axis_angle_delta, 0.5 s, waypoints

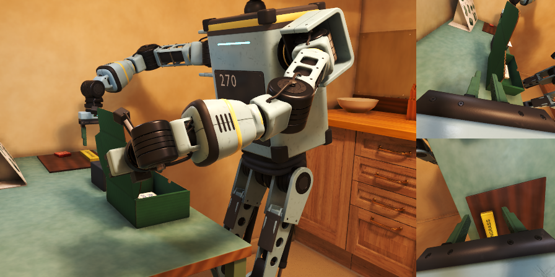R 425 -483 895, 0 4 -100, 100 -1 0, 70. L 566 231 977, -6 -90 -43, -100 2 10, 22. Base. Camera 849 1014 1205, -53 -83 -19, -84 54 2

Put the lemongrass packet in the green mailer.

right position: -0.2 -6.4 -1.2; rotation: -0.98 -0.02 -0.18 2.3
left position: 0.0 0.0 0.0; rotation: 0.03 -0.63 0.78 0.1
base: 0.0 0.0 0.0
